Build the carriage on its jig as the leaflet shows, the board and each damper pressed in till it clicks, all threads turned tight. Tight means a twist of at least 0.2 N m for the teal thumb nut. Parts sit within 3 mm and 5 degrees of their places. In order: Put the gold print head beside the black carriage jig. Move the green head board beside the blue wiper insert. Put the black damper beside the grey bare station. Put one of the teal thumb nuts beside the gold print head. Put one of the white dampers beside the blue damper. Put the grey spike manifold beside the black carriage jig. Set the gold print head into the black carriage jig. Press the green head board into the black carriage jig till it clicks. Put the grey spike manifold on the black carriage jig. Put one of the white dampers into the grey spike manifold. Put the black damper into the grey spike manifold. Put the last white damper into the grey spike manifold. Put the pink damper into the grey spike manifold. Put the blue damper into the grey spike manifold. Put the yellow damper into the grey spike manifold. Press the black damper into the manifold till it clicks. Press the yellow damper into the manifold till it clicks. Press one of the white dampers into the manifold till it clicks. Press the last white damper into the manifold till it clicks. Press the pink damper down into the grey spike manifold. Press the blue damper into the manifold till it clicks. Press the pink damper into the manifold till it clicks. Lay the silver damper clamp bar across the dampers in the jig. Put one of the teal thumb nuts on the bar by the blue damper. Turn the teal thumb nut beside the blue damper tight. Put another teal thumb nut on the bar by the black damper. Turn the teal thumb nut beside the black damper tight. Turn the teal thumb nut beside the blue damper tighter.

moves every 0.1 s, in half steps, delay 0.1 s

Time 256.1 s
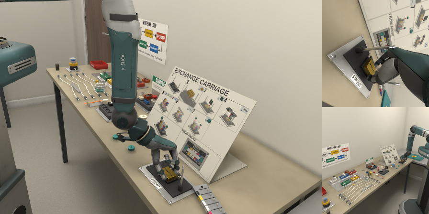C526 R516632403530585456583500556020t515523624i515568626m507545563e470498407

R500486500
R498472501t500497500
R495450508499498498500t501500500i500502500m500499505
R490432518499496498500t500501500m500499506
R477424538500490496500t500501500m500500506
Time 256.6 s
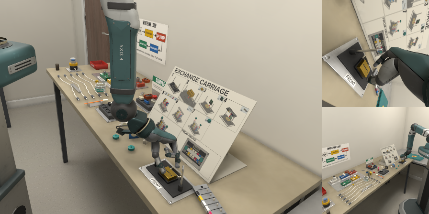C526 R515622405531584456582499558024t515520624i515573626m507544566e467488409

R462424563498484494500m499500506
R453436582496478491500m499500505
R446454594498474489500m500500502
R444470602498472489500m500500502
R443480608501470490500
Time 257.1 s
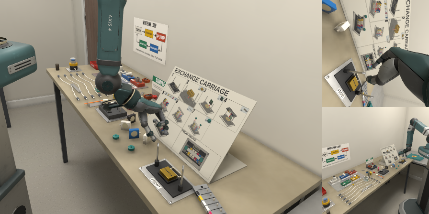C526 R505607424545581462570495572024t515520624i515574626m506544572e461476419

R444486609502470492500
R447492610502470492500m500500501
R448496612503470493500m500500501
R449500613504470495500
R451504612505472497500
